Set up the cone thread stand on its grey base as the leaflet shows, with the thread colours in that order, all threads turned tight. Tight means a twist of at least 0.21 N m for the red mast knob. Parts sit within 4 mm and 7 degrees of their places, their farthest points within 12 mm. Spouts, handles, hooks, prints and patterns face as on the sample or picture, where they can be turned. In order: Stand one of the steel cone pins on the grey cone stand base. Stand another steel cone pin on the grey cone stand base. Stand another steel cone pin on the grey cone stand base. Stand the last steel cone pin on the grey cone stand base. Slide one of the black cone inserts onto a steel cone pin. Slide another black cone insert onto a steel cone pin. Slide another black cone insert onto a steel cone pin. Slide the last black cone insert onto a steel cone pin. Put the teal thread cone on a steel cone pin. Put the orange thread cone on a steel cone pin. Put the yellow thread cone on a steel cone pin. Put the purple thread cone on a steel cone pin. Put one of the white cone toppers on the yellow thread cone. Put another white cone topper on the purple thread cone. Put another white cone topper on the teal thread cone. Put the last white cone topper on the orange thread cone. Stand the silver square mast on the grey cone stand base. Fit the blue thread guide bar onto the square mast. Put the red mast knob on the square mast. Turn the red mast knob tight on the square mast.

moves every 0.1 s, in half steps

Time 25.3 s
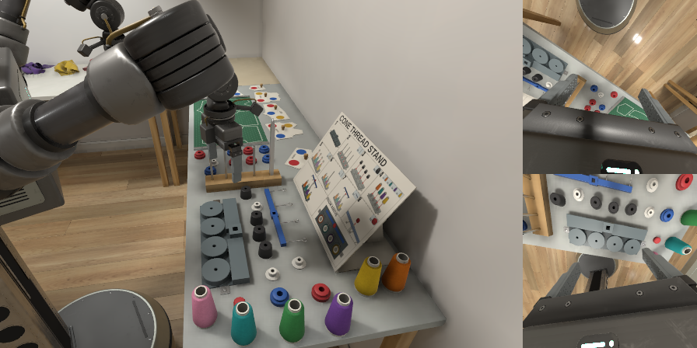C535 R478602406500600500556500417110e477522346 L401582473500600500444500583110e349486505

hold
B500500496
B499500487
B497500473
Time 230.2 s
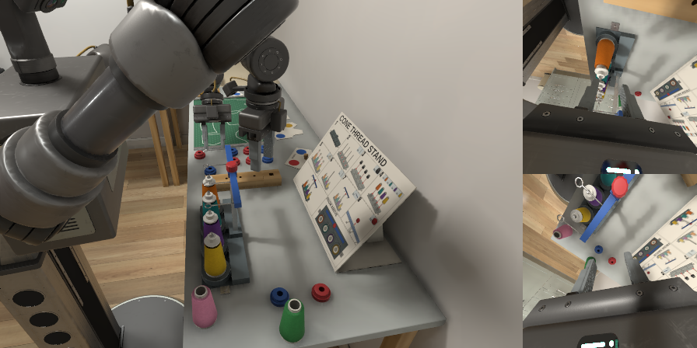C535 R501587389500600500544500590051e493504327 L465616450506582443599500510038e426543539

L481534453465504498500
L482532459466504497500
L487528469473504497500
L491522482482502498500
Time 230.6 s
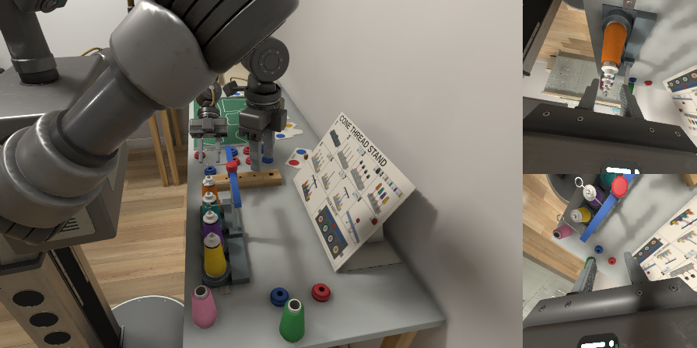C535 R501587389500600500544500590051e493504327 L462623443505568427600500507038e423557543

L497512491490502501500
L498504496496500499500
hold
L500500500
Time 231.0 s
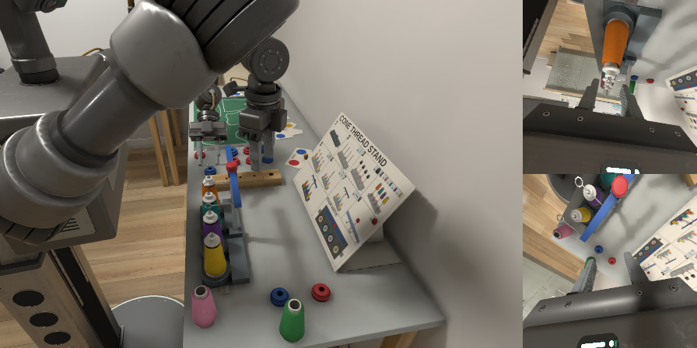C535 R501587388500600500544500590051e493504327 L462624442506566425600500507038e423560544

hold
L501504496
L501514484
L501522474
L501530467
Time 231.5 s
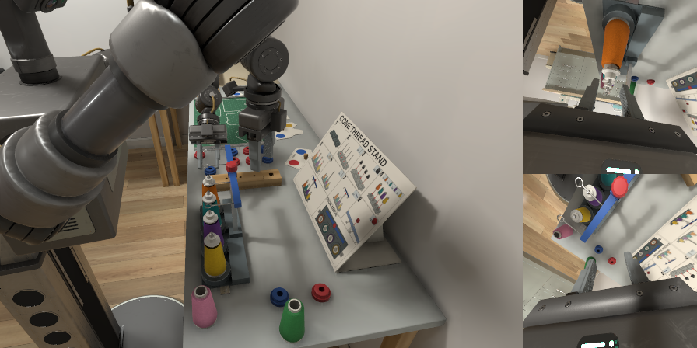C535 R501587389500600500544500590051e493504327 L462626439506566425600500507038e426562542

L501528467e538512480
L502524472e533508484
L502514482e521506490
L500506493e506508494
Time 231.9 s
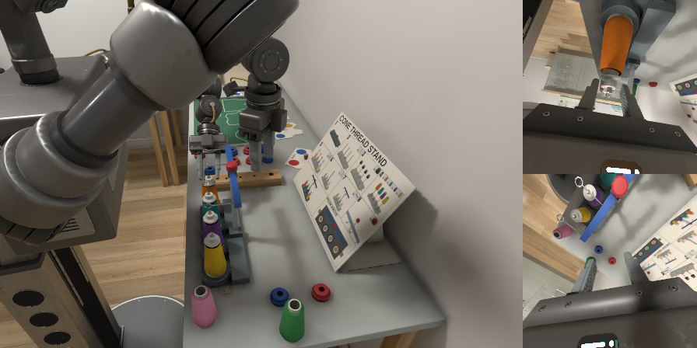C535 R502587388500600500544500590051e493504327 L463631434506566425600500507038e432564539

hold
hold
L500498500500500500462
hold
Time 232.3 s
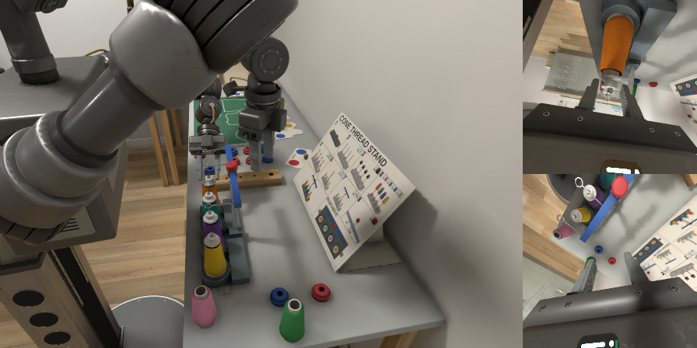C535 R501587389500600500544500590051e493504327 L462631434506566425600500507038e432564539

hold
hold
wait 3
L499500502
L496500502
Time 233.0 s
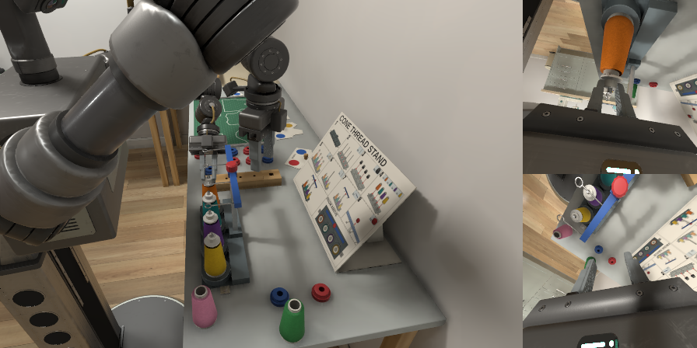C535 R501587388500600500544500590051e493504327 L462631434506566425600500507021e432564539

L495500504
L495502504
hold
L498504499
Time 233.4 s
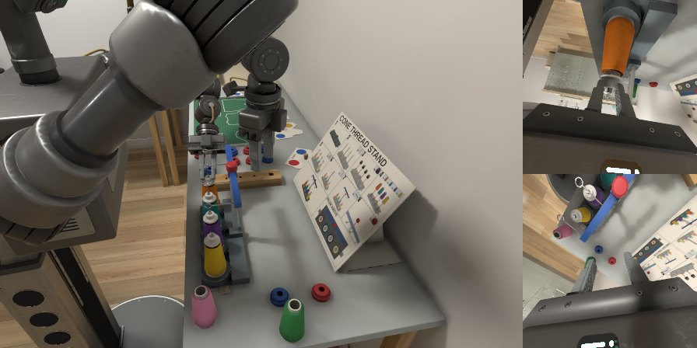C535 R501587388500600500544500590051e493504327 L462631434506566425600500507021e431565540

L500504500
L500504500
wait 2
L500504500502500501519
L500502500
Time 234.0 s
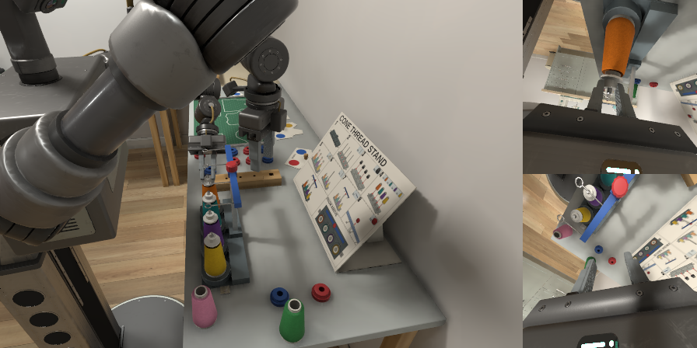C535 R501587388500600500544500590051e493504327 L462631434505566425600500507023e431565540

hold
R500500500
hold
hold
L499492509
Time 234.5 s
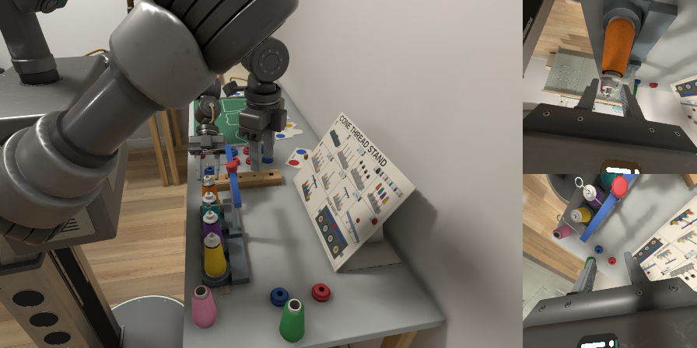C535 R501587389500600500544500590051e493504327 L462631434505566425600500507040e432565539

L498478525
L497466551503500499500
L495458579510500499500
L493462599521500502500
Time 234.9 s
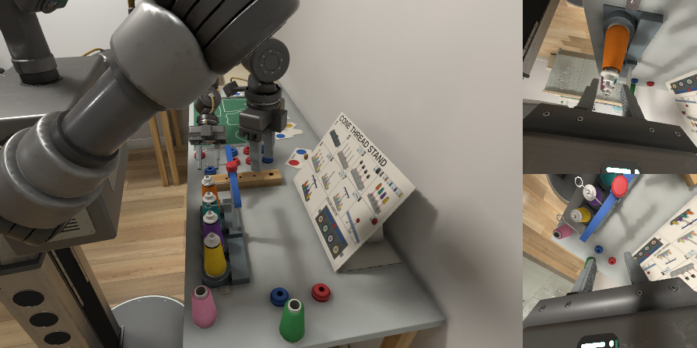C535 R502587389500600500544500590051e493504327 L461626444506568427600500507040e422559544

L494474609529500503500e440444517
L495486600529500503500e454452510
L497490580525502502500
L498494549516502501500
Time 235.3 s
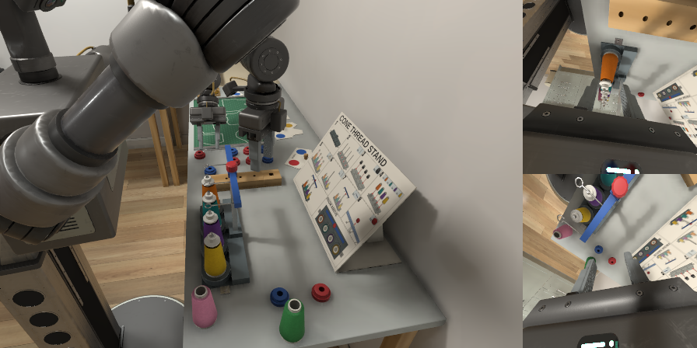C535 R501587389500600500544500590051e493504328 L460621463504580440600500507040e412550547

L499498523509500501500
hold
hold
hold
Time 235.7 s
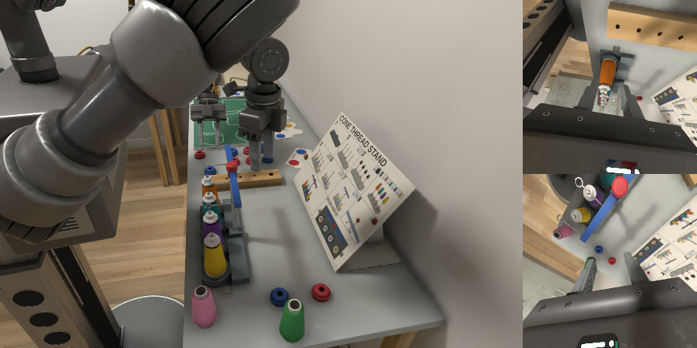C535 R501587389500600500544500590051e493504328 L459621466504582443600500507040e411549547

hold
hold
hold
hold
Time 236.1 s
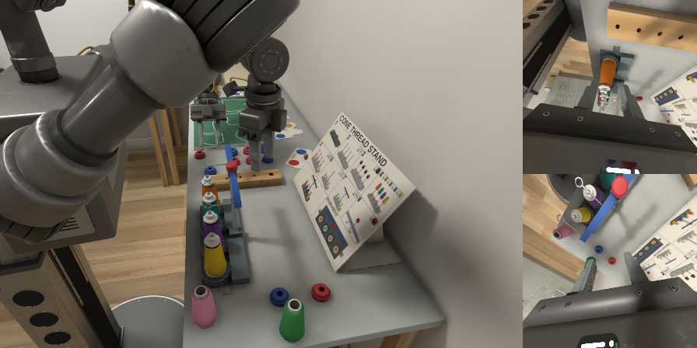C535 R501587389500600500544500590051e493504328 L460621466504582444600500507040e411549547

hold
hold
hold
hold
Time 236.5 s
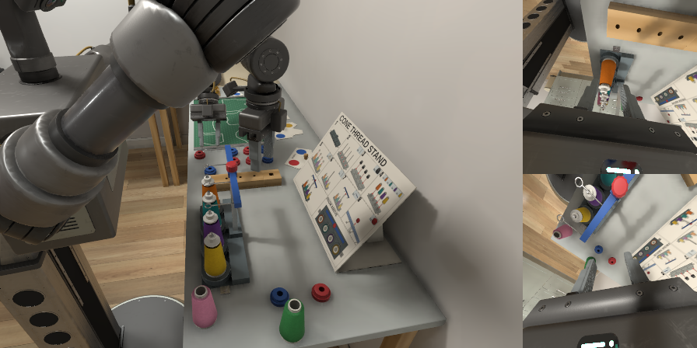C535 R501587389500600500544500590051e493504328 L460621466504582444600500507040e411549547

done
